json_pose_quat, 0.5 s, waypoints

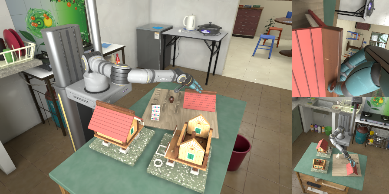R 571 328 99, 69 27 -67, -36 93 1, 7, tips 13 29 105, 18 48 107, 4 48 107. Base. Camera 813 -649 641, -46 72 -52, 84 54 -1
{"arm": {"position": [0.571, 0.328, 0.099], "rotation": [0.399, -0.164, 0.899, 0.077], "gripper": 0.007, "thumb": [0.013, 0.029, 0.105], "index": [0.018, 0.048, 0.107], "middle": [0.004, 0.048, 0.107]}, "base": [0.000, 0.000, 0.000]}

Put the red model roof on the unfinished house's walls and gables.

{"arm": {"position": [0.577, 0.201, 0.225], "rotation": [0.531, 0.075, 0.840, 0.085], "gripper": 0.000, "thumb": [0.012, 0.043, 0.101], "index": [0.017, 0.041, 0.104], "middle": [0.003, 0.042, 0.104]}}
